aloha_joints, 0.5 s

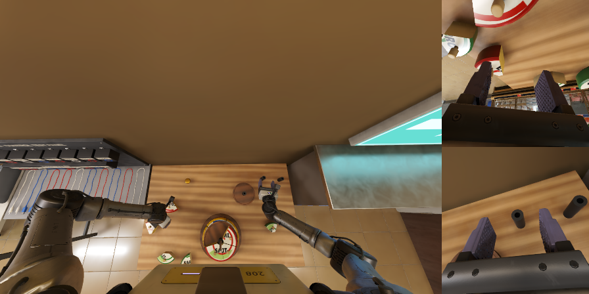R joints -3 35 -60 81 -63 -50 -60, 333 -274 971, 86 -12 -50, -13 -99 0, 64. L joints 40 48 -124 101 38 -54 -131, 134 322 977, -25 18 -95, -60 -80 0, 64. Torso joints 755. Base. Head 0 69. Camera 216 0 1879, 36 0 -93, 0 -100 0
[0.702, 0.836, -2.165, 1.765, 0.669, -0.947, -2.279, 0.68, -0.052, 0.620, -1.050, 1.412, -1.106, -0.864, -1.052, 0.68, 0.755, 0.000, 0.000, 0.000, -0.001, 1.200]

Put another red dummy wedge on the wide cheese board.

[0.670, 0.909, -2.157, 1.674, 0.658, -0.836, -2.389, 0.68, -0.052, 0.620, -1.050, 1.414, -1.105, -0.866, -1.053, 0.68, 0.755, 0.000, 0.000, 0.000, -0.003, 1.200]
